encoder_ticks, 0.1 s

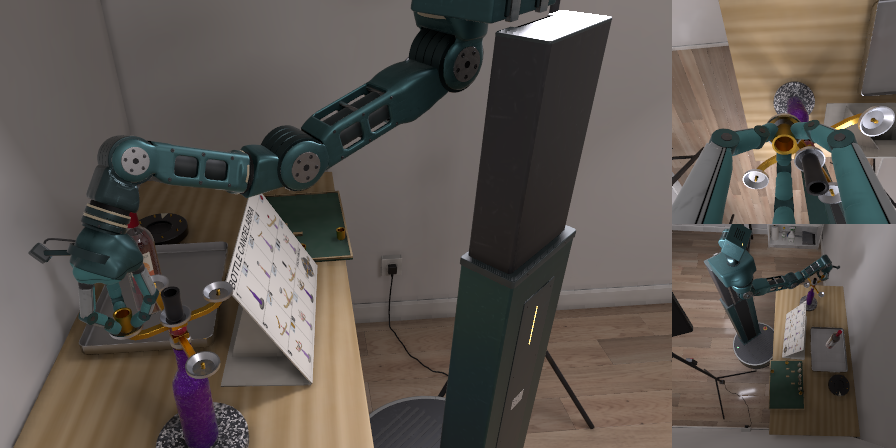R joints -78 65 47 17 -76 155, 178 638 349, 0 0 -100, 26 -97 0, 18, tips 0 -17 152, 16 9 151, -15 9 151. Torso joints 729. Base. Camera -510 856 901, 61 -59 -52, -70 -71 -2
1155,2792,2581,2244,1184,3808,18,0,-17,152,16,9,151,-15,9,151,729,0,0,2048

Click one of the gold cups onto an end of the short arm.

1155,2793,2587,2240,1179,3814,4,0,-8,148,5,3,145,-4,2,145,729,0,0,2048
